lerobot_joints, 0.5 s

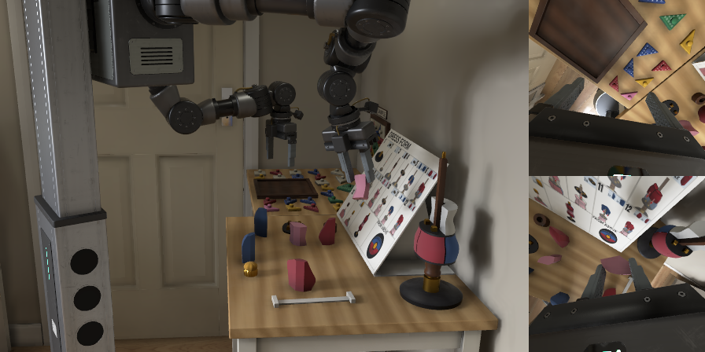R joints 90 59 -117 126 -67 -34 137, 428 -395 229, 28 -12 -95, 26 -94 20, 42. L joints 28 -7 -12 77 1 -106 14, 571 134 141, 0 0 -100, 0 -100 0, 110. Torso joints 885. Base. Camera -397 -1294 556, 52 81 -26, 84 -53 1
{"right_j1.pos": 89.6, "right_j2.pos": 59.1, "right_j3.pos": -116.6, "right_j4.pos": 126.3, "right_j5.pos": -66.9, "right_j6.pos": -33.6, "right_j7.pos": 136.8, "right_grip.pos": 38, "left_j1.pos": 28.1, "left_j2.pos": -6.7, "left_j3.pos": -12.5, "left_j4.pos": 77.3, "left_j5.pos": 0.7, "left_j6.pos": -106.1, "left_j7.pos": 13.5, "left_grip.pos": 100, "t1.pos": 884.7, "forward.pos": 0.0, "left.pos": 0.0, "turn_left.pos": 0.0}

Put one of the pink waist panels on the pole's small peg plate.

{"right_j1.pos": 81.8, "right_j2.pos": 75.3, "right_j3.pos": -111.9, "right_j4.pos": 117.1, "right_j5.pos": -45.4, "right_j6.pos": -44.9, "right_j7.pos": 141.5, "right_grip.pos": 34, "left_j1.pos": 28.2, "left_j2.pos": -6.7, "left_j3.pos": -12.5, "left_j4.pos": 77.2, "left_j5.pos": 0.7, "left_j6.pos": -106.1, "left_j7.pos": 13.5, "left_grip.pos": 100, "t1.pos": 884.6, "forward.pos": 0.0, "left.pos": -0.1, "turn_left.pos": 0.0}
